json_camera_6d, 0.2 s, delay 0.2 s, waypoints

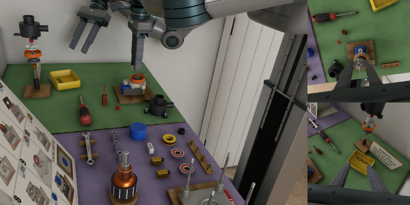R -294 -214 1054, -41 91 -10, -84 -33 43, 54. L -64 -137 973, -10 87 48, -30 -48 82, 37. Base. Camera 484, 10 -87 -48
{"right": {"position": [-0.294, -0.214, 1.054], "rotation": [-0.359, -0.257, -0.897, -0.840, -0.331, 0.431], "gripper": 0.054}, "left": {"position": [-0.064, -0.137, 0.973], "rotation": [-0.948, 0.062, -0.313, -0.303, -0.483, 0.822], "gripper": 0.037}, "base": [0.000, 0.000, 0.000]}

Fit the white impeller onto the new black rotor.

{"right": {"position": [-0.295, -0.213, 1.053], "rotation": [-0.359, -0.257, -0.897, -0.840, -0.331, 0.430], "gripper": 0.054}, "left": {"position": [-0.059, -0.131, 0.992], "rotation": [-0.949, 0.065, -0.308, -0.300, -0.487, 0.820], "gripper": 0.000}, "base": [0.001, 0.000, 0.000]}
